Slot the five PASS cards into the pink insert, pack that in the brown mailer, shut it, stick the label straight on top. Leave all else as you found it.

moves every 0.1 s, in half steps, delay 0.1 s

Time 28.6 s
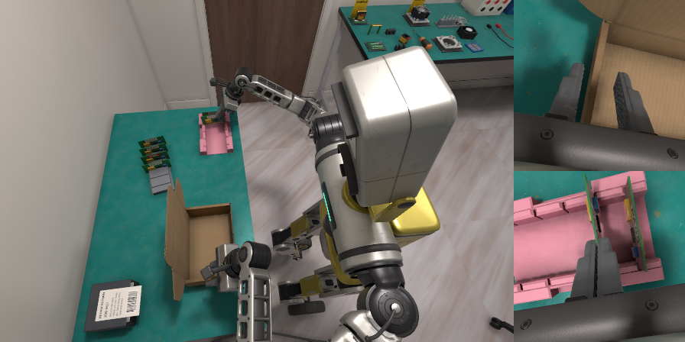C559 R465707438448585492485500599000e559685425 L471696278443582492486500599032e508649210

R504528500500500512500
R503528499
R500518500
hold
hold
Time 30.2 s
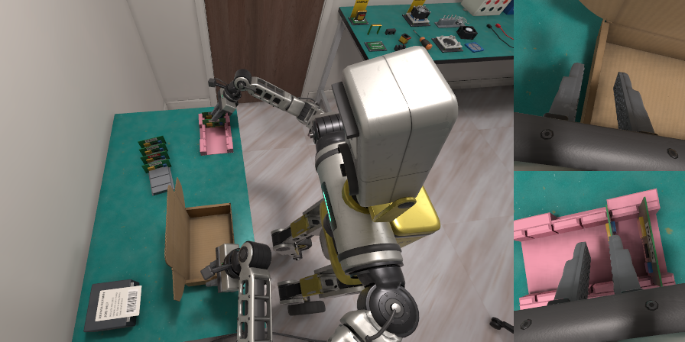C559 R457702430444582490483500599020e554684426 L472696278443582492486500599032e508649210

R427498416499490502500e436492500
R426506415499490502500e433496493
R426504415499492502500e426500482
R426502415500492500500e421504471
R426500415500492500500e418506462
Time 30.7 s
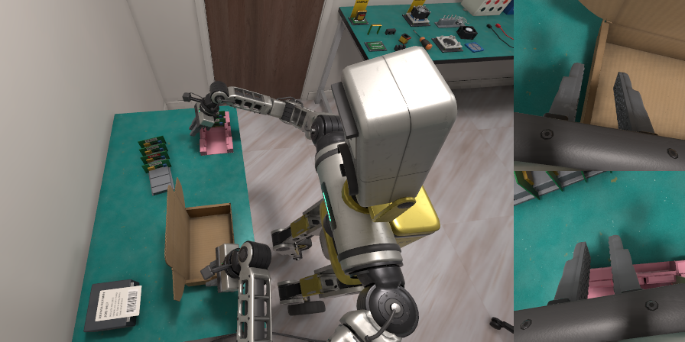C559 R437702408445582486475500597020e535683423 L471696278443582492486500599032e508649210

R426502415500490500500e418508453
R426504415499490502500
R427504416499492502500
R435504426499494502500
R451502443500494500500
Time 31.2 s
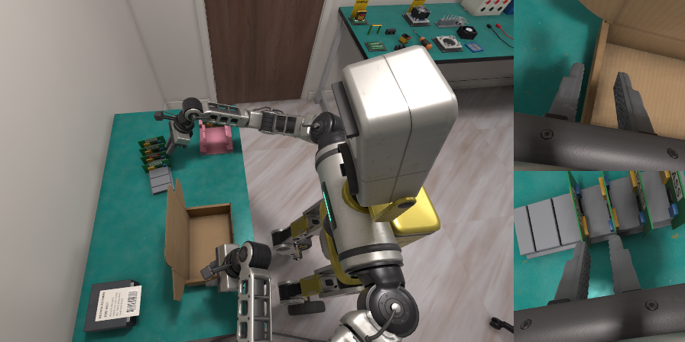C559 R418703387446582482468500595020e514684409 L471696278443582492486500599032e508649210

R470502465
R486500484
hold
hold
hold
hold
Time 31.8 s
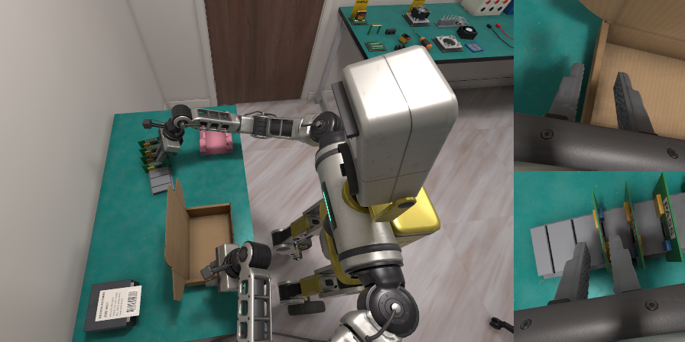C559 R414703382446582481466500594020e510683406 L472696278443582492486500599032e508649210

hold
R501500503
hold
R502500501
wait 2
R500520500
R500538500
